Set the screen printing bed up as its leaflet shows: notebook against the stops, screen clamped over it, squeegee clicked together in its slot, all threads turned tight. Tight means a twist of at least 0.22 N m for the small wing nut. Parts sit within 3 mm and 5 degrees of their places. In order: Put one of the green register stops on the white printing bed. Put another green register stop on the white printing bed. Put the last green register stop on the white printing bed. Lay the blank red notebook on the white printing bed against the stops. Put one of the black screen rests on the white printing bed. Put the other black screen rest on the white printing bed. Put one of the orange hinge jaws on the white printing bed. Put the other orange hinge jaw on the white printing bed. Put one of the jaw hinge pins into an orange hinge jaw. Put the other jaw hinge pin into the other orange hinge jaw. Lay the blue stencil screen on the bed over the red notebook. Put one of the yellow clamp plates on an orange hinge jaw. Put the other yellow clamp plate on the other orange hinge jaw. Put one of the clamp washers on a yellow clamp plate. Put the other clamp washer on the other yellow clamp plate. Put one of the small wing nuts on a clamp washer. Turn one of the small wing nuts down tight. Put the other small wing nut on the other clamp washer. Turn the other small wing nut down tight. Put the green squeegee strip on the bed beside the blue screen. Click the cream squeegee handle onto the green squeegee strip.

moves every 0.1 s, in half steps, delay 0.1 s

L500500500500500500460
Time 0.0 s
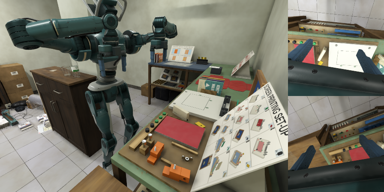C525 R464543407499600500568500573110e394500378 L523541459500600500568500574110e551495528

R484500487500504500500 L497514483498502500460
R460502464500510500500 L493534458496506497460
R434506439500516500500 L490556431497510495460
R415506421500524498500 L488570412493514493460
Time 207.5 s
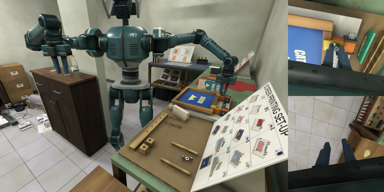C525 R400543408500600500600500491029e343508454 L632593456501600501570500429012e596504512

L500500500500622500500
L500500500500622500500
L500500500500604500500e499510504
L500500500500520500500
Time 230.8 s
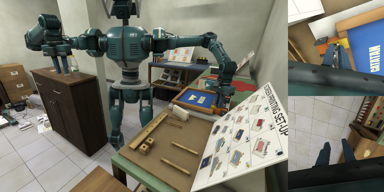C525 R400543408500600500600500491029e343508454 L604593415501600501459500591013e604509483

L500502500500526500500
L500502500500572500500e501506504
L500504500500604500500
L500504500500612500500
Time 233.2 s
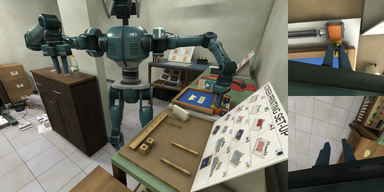C525 R400543408500600500600500491029e343508454 L604593414501600501417502444013e604509483

L500502500500402500532
L500502500500380500500
L500500500500378500500
L500500500500378500500e500502500
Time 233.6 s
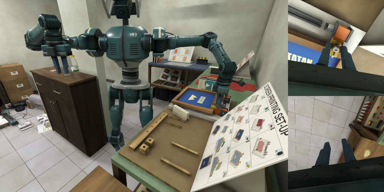C525 R400543408500600500600500491029e343508454 L604594415501600501459501409026e604509483

L500500500500380500500
L500500500500380500500
L500498500500380500500e501504504
L500500500500378500500
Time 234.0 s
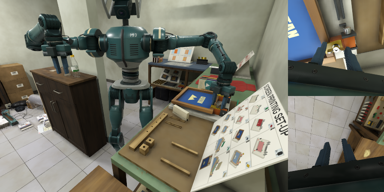C525 R400543408500600500600500491029e343508454 L604594415501600501556500417045e604509483

L500500500500378500500
L500500500500378500500
L500500500500378500500
L500500500500378500500e501504504
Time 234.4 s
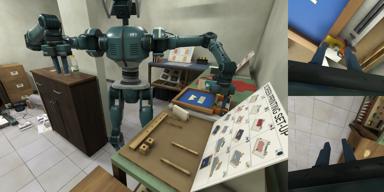C525 R400543408500600500600500491029e343508454 L604594414502600501600499491045e604509483

L500500500500378500460
L500500500500380500460
L500500500500432500460
L500500500500528500500
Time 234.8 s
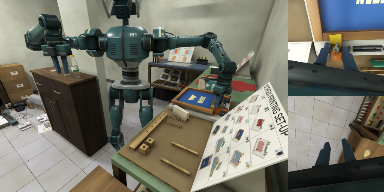C525 R400543408500600500600500491029e343508454 L604594415502600501572498570028e604509483

L500500500500596500500
L500500500500618500500
L500500500500622500500e500502500
L500500500500622500500
